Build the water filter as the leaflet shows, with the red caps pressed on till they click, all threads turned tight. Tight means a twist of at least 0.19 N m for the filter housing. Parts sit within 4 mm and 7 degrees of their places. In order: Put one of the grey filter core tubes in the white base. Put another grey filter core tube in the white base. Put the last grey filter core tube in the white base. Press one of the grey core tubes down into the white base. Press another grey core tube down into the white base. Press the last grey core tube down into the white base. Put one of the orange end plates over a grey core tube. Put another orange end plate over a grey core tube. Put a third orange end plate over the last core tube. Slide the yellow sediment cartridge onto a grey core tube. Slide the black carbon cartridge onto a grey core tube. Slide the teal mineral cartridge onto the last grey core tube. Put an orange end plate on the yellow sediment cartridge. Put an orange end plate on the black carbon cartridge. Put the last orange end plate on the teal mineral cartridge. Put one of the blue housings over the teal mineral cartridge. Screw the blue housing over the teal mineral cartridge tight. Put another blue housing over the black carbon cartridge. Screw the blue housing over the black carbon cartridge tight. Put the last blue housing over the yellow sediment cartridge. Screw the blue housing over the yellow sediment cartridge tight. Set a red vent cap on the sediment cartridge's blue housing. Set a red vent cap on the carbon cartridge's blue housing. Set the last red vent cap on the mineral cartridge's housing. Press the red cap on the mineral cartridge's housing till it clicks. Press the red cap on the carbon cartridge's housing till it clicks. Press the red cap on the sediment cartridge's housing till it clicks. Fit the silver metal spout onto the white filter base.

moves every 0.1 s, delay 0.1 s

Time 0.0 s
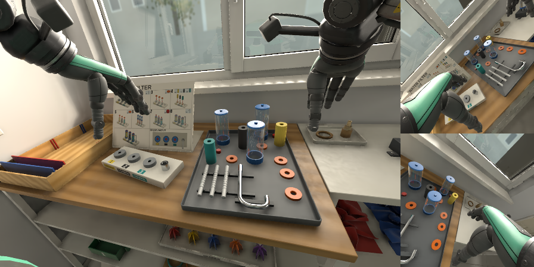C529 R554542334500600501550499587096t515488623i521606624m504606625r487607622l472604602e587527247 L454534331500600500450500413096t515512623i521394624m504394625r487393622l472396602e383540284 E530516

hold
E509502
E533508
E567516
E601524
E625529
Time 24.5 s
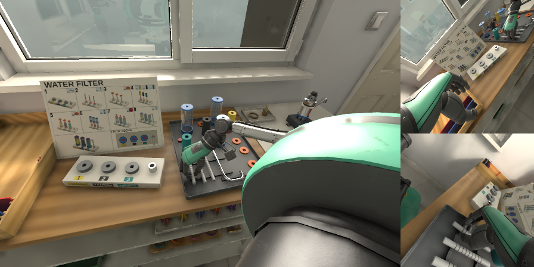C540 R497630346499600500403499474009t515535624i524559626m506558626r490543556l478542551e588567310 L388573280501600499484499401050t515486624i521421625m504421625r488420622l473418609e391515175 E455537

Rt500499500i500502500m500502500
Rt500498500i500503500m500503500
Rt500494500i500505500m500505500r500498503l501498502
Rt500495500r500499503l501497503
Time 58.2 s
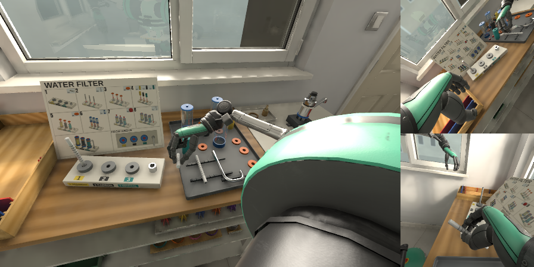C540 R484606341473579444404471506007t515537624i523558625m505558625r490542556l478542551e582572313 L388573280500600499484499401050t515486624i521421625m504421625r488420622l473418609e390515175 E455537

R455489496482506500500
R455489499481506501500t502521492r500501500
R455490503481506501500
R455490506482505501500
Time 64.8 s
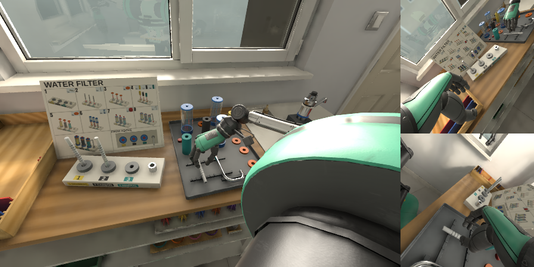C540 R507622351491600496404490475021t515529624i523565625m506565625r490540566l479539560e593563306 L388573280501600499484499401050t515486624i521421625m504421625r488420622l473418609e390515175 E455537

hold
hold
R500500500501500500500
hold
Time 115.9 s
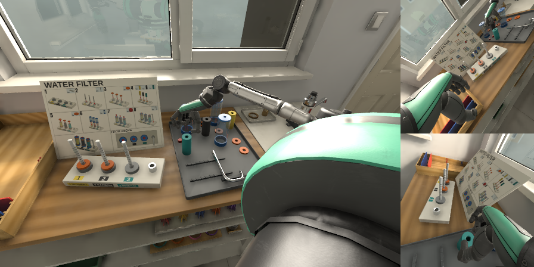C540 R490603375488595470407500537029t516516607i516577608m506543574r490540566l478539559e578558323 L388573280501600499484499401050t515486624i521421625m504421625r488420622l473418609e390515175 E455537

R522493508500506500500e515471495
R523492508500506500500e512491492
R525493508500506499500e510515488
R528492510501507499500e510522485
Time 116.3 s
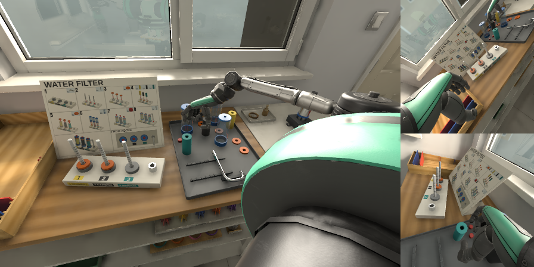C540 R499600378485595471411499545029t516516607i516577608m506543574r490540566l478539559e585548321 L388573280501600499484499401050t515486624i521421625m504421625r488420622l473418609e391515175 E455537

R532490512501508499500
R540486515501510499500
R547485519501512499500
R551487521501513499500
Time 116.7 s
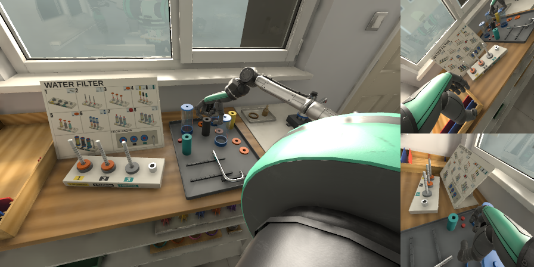C540 R512596383482595474417499555029t516516607i516577608m506543574r490540566l478539559e588558315 L388573280501600499484499401050t515486624i521421625m504421625r488420622l473418609e391515175 E455537

R552492521500513499500
R551501521500513499500
R548513520501511499500e504506492
R542528518501508499500e502505495
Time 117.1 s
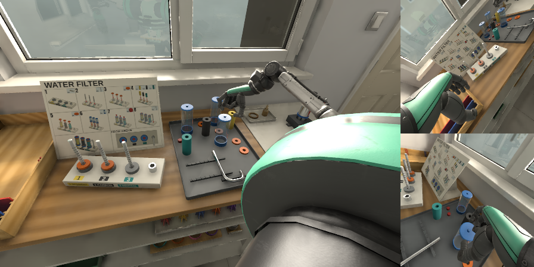C540 R533593392478595479429499570029t516516607i516577608m506543574r490540566l478539559e590563310 L388573280501600499484499401050t515486624i521421625m504421625r488420622l473418609e391515175 E455537

R534540514500505499500e499506497
R524547510e496509499
R515551506e494510501
R508552503
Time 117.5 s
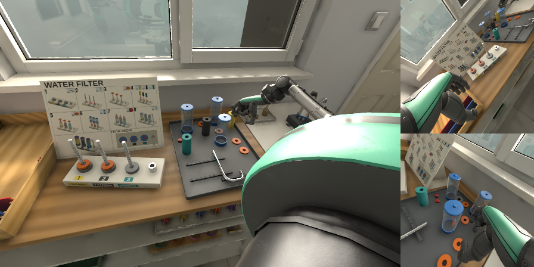C540 R548608398477595481434500576029t516516607i516577608m506543574r490540566l478539559e590565308 L388573280501600499484499401050t515486624i521421625m504421625r488420622l473418609e391515175 E455537

R504546502
R501538500
R499526500
R499513499
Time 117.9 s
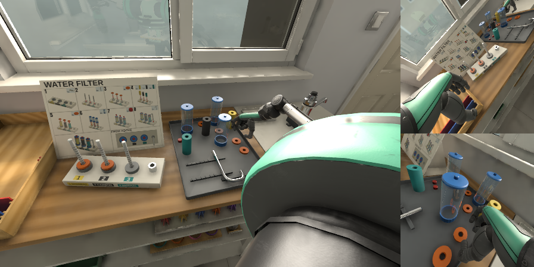C540 R550627399478595481434500575029t516516607i516577608m506543574r490540566l478539559e587570309 L388573280501600499484499401050t515486624i521421625m504421625r488420622l473418609e391515175 E455537

hold
R500499500
hold
hold
hold
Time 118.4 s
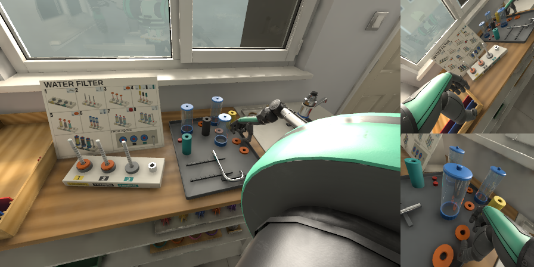C540 R550630399478596481434500575029t516516607i516577608m506543574r490540566l478539559e586572309 L388573280501600499484499401050t515486624i521421625m504421625r488420622l473418609e391515175 E455537

R497508498501501500500
R495515496
R495517496
R497512498
hold
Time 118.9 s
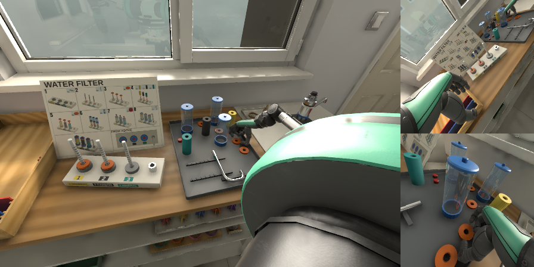C540 R548635398478596482435499576029t516516607i516577608m506543574r490540566l478539559e585574308 L388573280501600499484499401050t515486624i521421625m504421625r488420622l473418609e391515175 E455537

hold
R500500499
Rt501506499i501495500
hold
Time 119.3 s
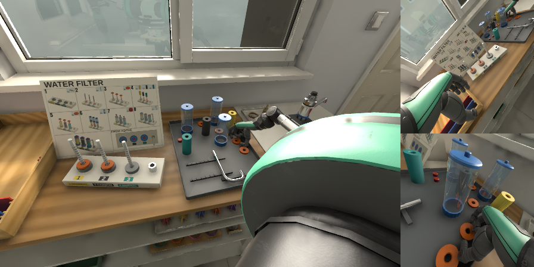C540 R548637397478596482435499576029t516516607i516577608m506543574r490540566l478539559e585575308 L388573280501600499484499401050t515486624i521421625m504421625r488420622l473418609e391515175 E455537

Ri500495500
Rt500498500i500499500
R500500500t499501500i500497499m500500499r500500499l501500499
Rt500502499m500500497r500500497l501500497
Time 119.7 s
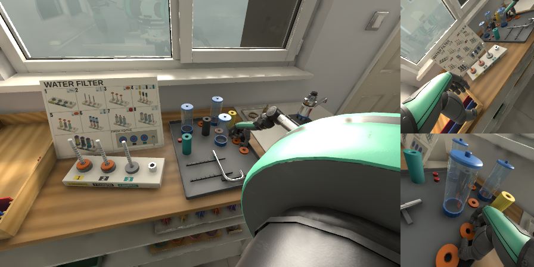C540 R548637397478596482435499576023t517520606i516573608m506543574r490540566l478539559e585575308 L388573280501600499484499401050t515486624i521421625m504421625r488420622l473418609e391515175 E455537

Rt500504499i501496499
Rt501505499i501496499m500500497r500500497l501500497
Rt500504499m500500497r500500497l501500498
Rm500500497l500500498
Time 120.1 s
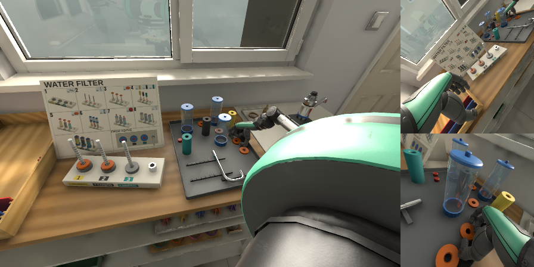C540 R548637397478596482435499576023t517521606i517572607m506544571r490540562l479539556e585575308 L388573280501600499484499401050t515486624i521421625m504421625r488420622l473418609e391515175 E455537

Rm500500497r500500497l500501498
R500496500
R500488500i500495499m500500497r500501498l500501498
R500477504501497500500
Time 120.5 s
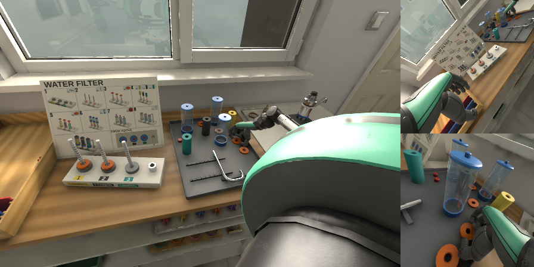C540 R548636397478596482435499576022t517521606i517572608m506544567r490540559l479540554e585575308 L388573280501600499484499401050t515486624i521421625m504421625r488420622l473418609e391515175 E455537

R501469510500493500500
R499461517500489500500m500501499r500501499l500501499
R496454521500486500500e484471533
R493452521500486500500e481468533
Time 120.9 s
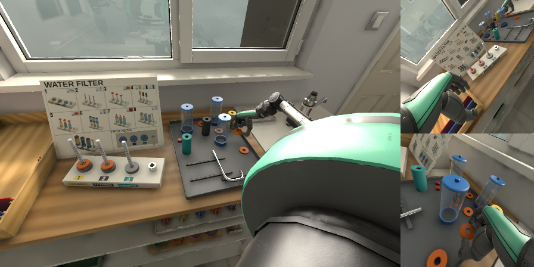C540 R548623402480596480427499568023t517521606i517572608m506544565r490541558l478541552e584570313 L388573280500600499484499401050t515486624i521421625m504421625r488420622l473418609e391515175 E455537

R490456517500488500500
R487463513500489500500
R478464511500488500500
R466463509500487500500
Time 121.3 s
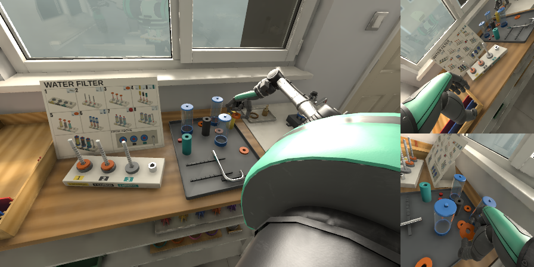C540 R543606408484596476416499554023t517521606i517572608m506544565r490541558l478541552e575559325 L388573280500600499484499401050t515486624i521421625m504421625r488420622l473418609e391515175 E455537

R455467504500485500500
R447475498501484500500
R443486492501484500500
R443494488500485500500
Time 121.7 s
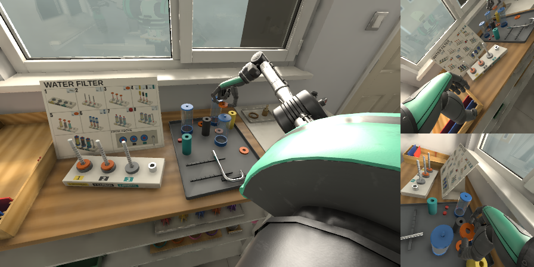C540 R525594409490596474406499535023t517521606i517572608m506545565r490541558l478541552e561555333 L388573280500600499484499401050t515486624i521421625m504421625r488420622l473418609e391515175 E455537

R444499485500485501500e475503506
R444501483500485501500e476503504
R445501480500485500500
R445501477500484500500
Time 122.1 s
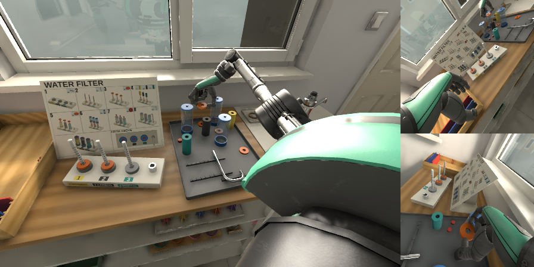C540 R502594403495596472401499514023t517521606i517572608m506545565r490541558l478541552e550557336 L388573280500600499484499401050t515486624i521421625m504421625r488420622l473418609e391515175 E455537

R447500474500484501500
R448500472500485501500
R451499469500485500500
R452498466500485500500
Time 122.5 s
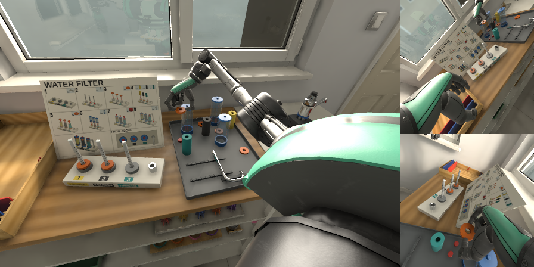C540 R480594392502596472400499492023t517521606i517572608m506545565r490541558l478541552e539559336 L388573280501600499484499401050t515486624i521421625m504421625r488420622l473418609e391515175 E455537

R455497463500485500500
R457496460499484500500
R460496457499484500500
R462495455500485501500e484507496
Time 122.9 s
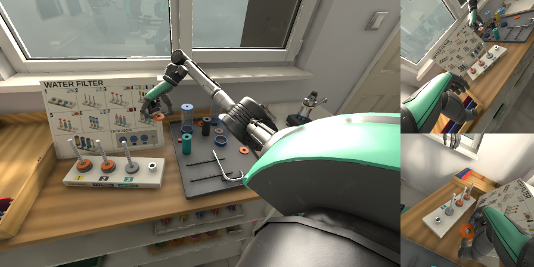C540 R462593376508596473405500469023t517521606i517572608m506545565r490541558l478541552e530562335 L388573280501600499484499401050t515486624i521421625m504421625r488420622l473418609e391515175 E455537

R465495453500485501500e485507496
R466495453500485500500e481506494
R469497455499486500500e479506493
R474500460499487500500e482505493
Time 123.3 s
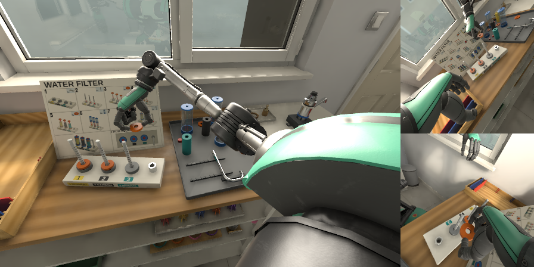C540 R447591357514596476414500450023t517521606i517572608m506545565r490541558l478541552e523565333 L388573280501600499484499401050t515486624i521421625m504421625r488420622l473418609e390515175 E455537

R483506471499491500500
R493511485500495500500
R500510495
hold
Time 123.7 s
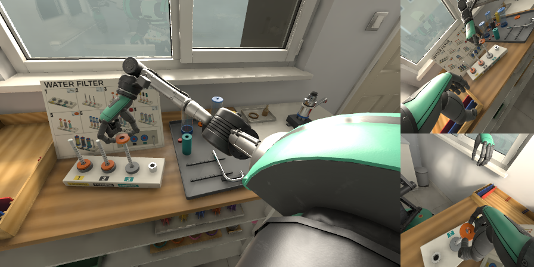C540 R442594347517596478420500440023t517521606i517572608m506545565r490541558l478541552e518568330 L388573280501600499484499401050t515486624i521421625m504421625r488420622l473418609e391515175 E455537

hold
hold
R500501500
R500505501499500501500
R499511502
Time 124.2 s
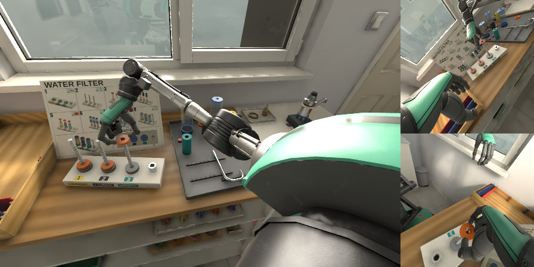C540 R442595347516596478420500440023t517521606i517572608m506545565r490541558l478541552e518568330 L388573280501600499484499401050t515486624i521421625m504421625r488420622l473418609e391515175 E455537

R500516502498500499500
R500520500497500497500
R500525499495500497500
R500529499495500497500
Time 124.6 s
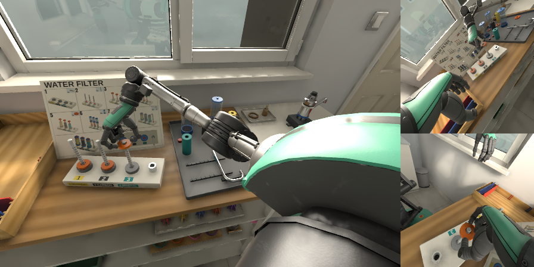C540 R442601348518595475420499440023t517521606i517572608m506545565r490541558l478541552e517569329 L388573280501600499484499401050t515486624i521421625m504421625r488420622l473418609e391515175 E455537

R501531500
R501532500
R501533500
R500533500
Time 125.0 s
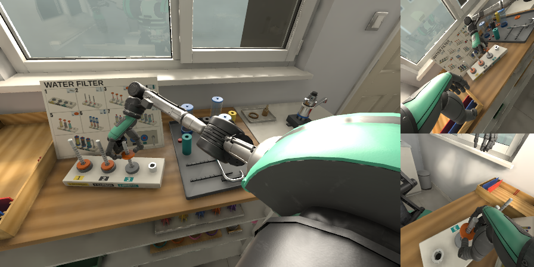C540 R442613347520593470420498440023t517521606i517572608m506545565r490541558l478541552e514572327 L388573280501600499484499401050t515486624i521421625m504421625r488420622l473418609e391515175 E455537

R499527500
R500520500
R500510500
hold
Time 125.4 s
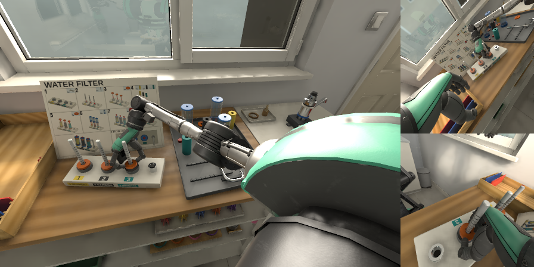C540 R442625347520593470420498440023t517521606i517572608m506545565r490541558l478541552e512574325 L388573280501600499484499401050t515486624i521421625m504421625r488420622l473418609e391515175 E455537

R500500500
hold
Rt500503500i500496499r500501500
R500499500t500501500i500499500
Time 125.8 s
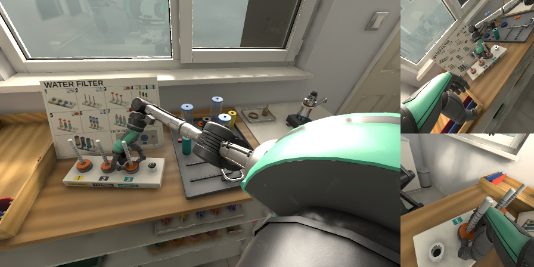C540 R442626347520593470420498440023t517521606i517572608m506545565r490541558l478541552e512574325 L388573280501600499484499401050t515486624i521421625m504421625r488420622l473418609e391515175 E455537

Rt500499500i500501500r500499500
R500499501t500499500r500499500
Rt500498500i500502500
R500499500t499497500i500502500
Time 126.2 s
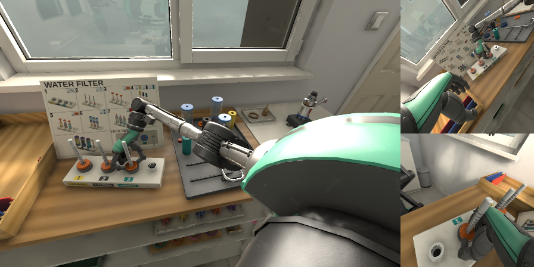C540 R442626347520593470420498440024t517520607i516574608m506545565r490541558l478541552e512574325 L388573280501600499484499401050t515486624i521421625m504421625r488420622l473418609e391515175 E455537

Rt499496500i499504499
Ri499504500m500499504r500500503l500498502
Rm500500506r500500504l501497503
Ri500501500m500499507r500499503l501499505
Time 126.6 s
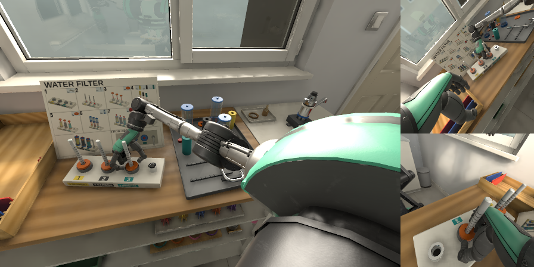C540 R442626347520593470420498440030t516516607i516577608m506544566r490541558l478541552e512574325 L388573280501600499484499401050t515486624i521421625m504421625r488420622l473418609e391515175 E455537

Rm500500505r500500502l500500504
R500499500m500500503r500500502
Rm500500502l500500502
R500498500r500500502
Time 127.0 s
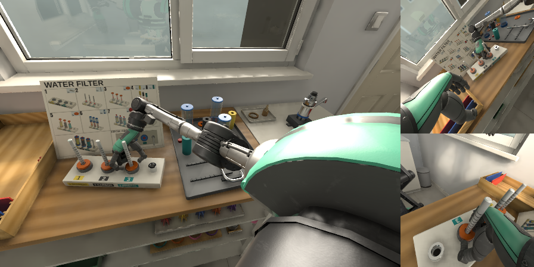C540 R442626347520593470420498440031t516516607i516578608m506544573r490541563l478539557e512574325 L388573280501600499484499401050t515486624i521421625m504421625r488420622l473418609e391515175 E455537

R499497501r500500502l501500502
R497489504
R496482507r500500502l500500501
R498480511501503499500
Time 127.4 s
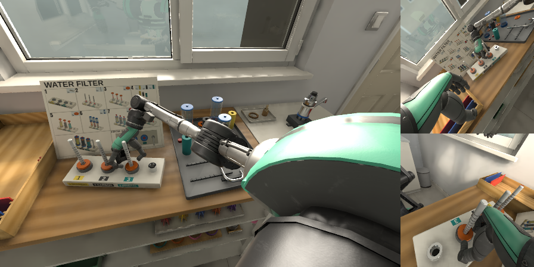C540 R441623349520593470420498440031t516516607i516578608m506543574r490541565l479539560e511573325 L388573280501600499484499401050t515486624i521421625m504421625r488420622l473418609e391515175 E455537

R501484516502507499500
R508490526503512499500
R514494534504516500500
R519497534504517500500
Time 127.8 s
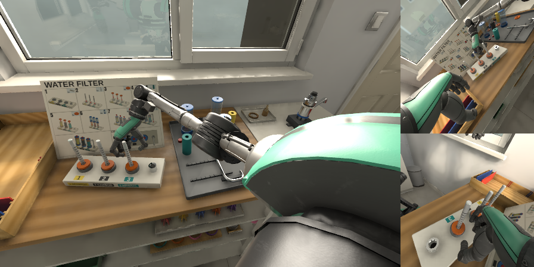C540 R443617357518594471413501450031t516516607i516578608m506543574r490540566l479539560e511569327 L388573280501600499484499401050t515486624i521421625m504421625r488420622l473418609e391515175 E455537

R524499528504516499500
R532501515503511499500e541510506
R537501503
R532505496
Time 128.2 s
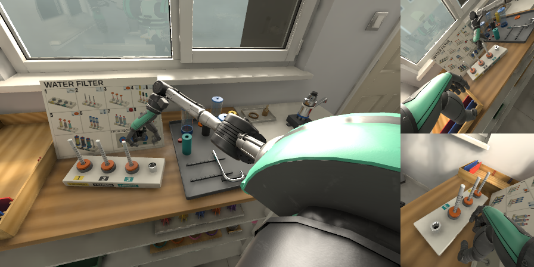C540 R453617366513595473405504468031t516516607i516578608m506543574r490540566l479539560e524571330 L388573280501600499484499401050t515486624i521421625m504421625r488420622l473418609e391515175 E455537

R522508496
R510507497
R503503499
hold
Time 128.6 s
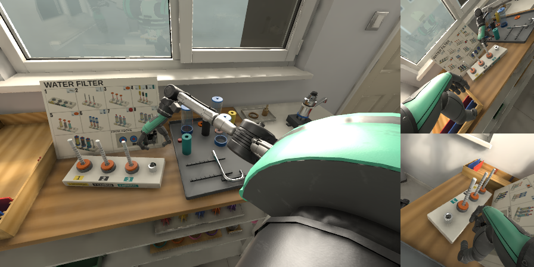C540 R461619365513595473405504468031t516516607i516578608m506543574r490540566l479539560e535574330 L388573280501600499484499401050t515486624i521421625m504421625r488420622l473418609e391515175 E455537

hold
hold
Rt501498504i500503506m500500505
Rt503492512i501512514m499505523
Rt500483516i502521516m498522542
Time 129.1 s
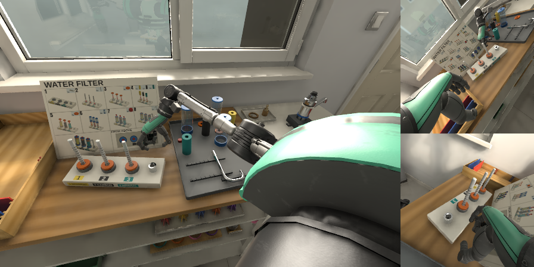C540 R461619365513595473405504468033t516514610i516581612m506543578r490540566l479539560e534574330 L388573280501600499484499401050t515486624i521421625m504421625r488420622l473418609e391515175 E455537

Rt497477511i504522509m498554543
Rt499482504i506510503m499552526
Rt499490500i506505500m503539508
Rt500496499m502517500
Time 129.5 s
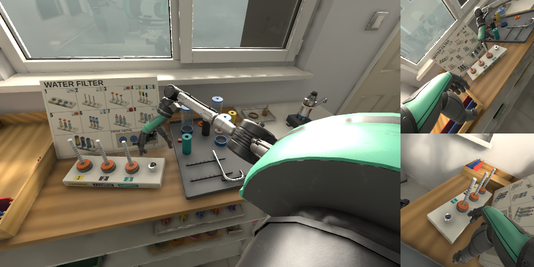C540 R461619365513595473405504468094t516491623i521604625m504595626r490540566l479539560e534574330 L388573280501600499484499401050t515486624i521421625m504421625r488420622l473418609e391515175 E455537

hold
hold
hold
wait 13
R501489501501503500500t500511502i500495501m500495500
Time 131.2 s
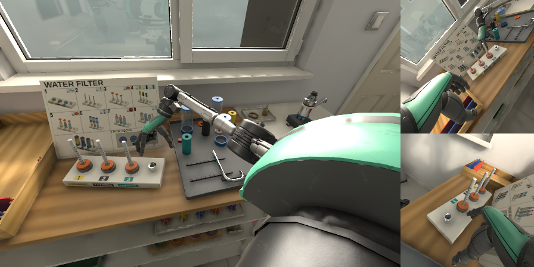C540 R461619365513595473405504468096t515488623i524604625m506606625r490540566l479539560e534574330 L388573280501600499484499401050t515486624i521421625m504421625r488420622l473418609e391515175 E455537

R504477503502506500500t500517502i500489501m500490500
R516467511503511499500t500517501i500490500m500488500
R530465520503516499500t500512500i500494499m500488500
R540468527504518499500t500511500i500493499m500488500
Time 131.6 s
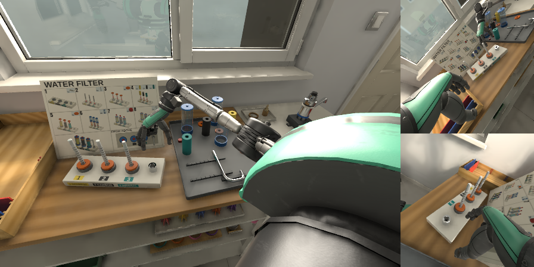C540 R463612367511596474403505476077t515503625i523593626m506597625r490540566l479539560e540573330 L388573280501600499484499401050t515486624i521421625m504421625r488420622l473418609e391515175 E455537

R544472529504518499500i500490500m500488500
R545476530504518499500i500490500m500495500
R546478531504518499500i500496500m500495500
R546481532504518499500t500498500i500501500m501500500
